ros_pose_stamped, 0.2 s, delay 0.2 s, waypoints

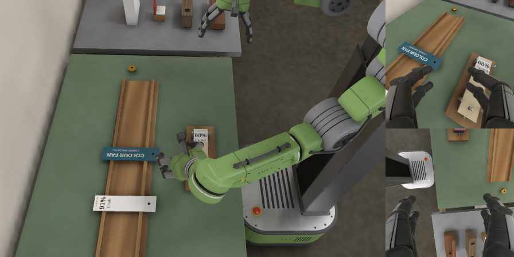R 344 -168 212, 10 9 -99, 99 -5 9, 126, tips 18 -74 147, 18 74 147, -18 74 147, -18 -74 147. L 488 192 87, 29 -63 -72, -90 -43 1, 68, tips 18 42 146, 18 -42 147, -18 -42 146, -18 42 146. Base. Camera 476 651 931, -3 -55 -84, -100 2 3
right_pose: {position: {x: 0.3439, y: -0.1676, z: 0.2119}, orientation: {x: 0.722, y: 0.689, z: 0.066, w: 0.001}}
right_gripper: {position: 0.1261}
right_thumb: {thumb_x: 0.0184, thumb_y: -0.0739, thumb_z: 0.1467}
right_index: {index_x: 0.0184, index_y: 0.0736, index_z: 0.1467}
right_middle: {middle_x: -0.0184, middle_y: 0.0737, middle_z: 0.1467}
right_ring: {ring_x: -0.0184, ring_y: -0.0737, ring_z: 0.1467}
left_pose: {position: {x: 0.4882, y: 0.1919, z: 0.0870}, orientation: {x: 0.785, y: -0.494, z: 0.314, w: 0.203}}
left_gripper: {position: 0.0676}
left_thumb: {thumb_x: 0.0184, thumb_y: 0.0421, thumb_z: 0.1465}
left_index: {index_x: 0.0184, index_y: -0.0415, index_z: 0.1467}
left_middle: {middle_x: -0.0184, middle_y: -0.0419, middle_z: 0.1465}
left_ring: {ring_x: -0.0184, ring_y: 0.0416, ring_z: 0.1465}
base: {forward: 0.0000, left: 0.0000, turn_left: 0.000}

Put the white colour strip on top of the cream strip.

right_pose: {position: {x: 0.3443, y: -0.1678, z: 0.2117}, orientation: {x: 0.722, y: 0.689, z: 0.067, w: 0.001}}
right_ring: {ring_x: -0.0184, ring_y: -0.0736, ring_z: 0.1467}
left_pose: {position: {x: 0.5501, y: 0.2368, z: 0.0857}, orientation: {x: 0.875, y: -0.307, z: 0.353, w: 0.125}}
left_gripper: {position: 0.0679}
left_thumb: {thumb_x: 0.0184, thumb_y: 0.0422, thumb_z: 0.1465}
left_index: {index_x: 0.0184, index_y: -0.0418, index_z: 0.1468}
left_middle: {middle_x: -0.0184, middle_y: -0.0422, middle_z: 0.1465}
left_ring: {ring_x: -0.0184, ring_y: 0.0413, ring_z: 0.1462}
base: {forward: 0.0003, left: 0.0002, turn_left: 0.000}
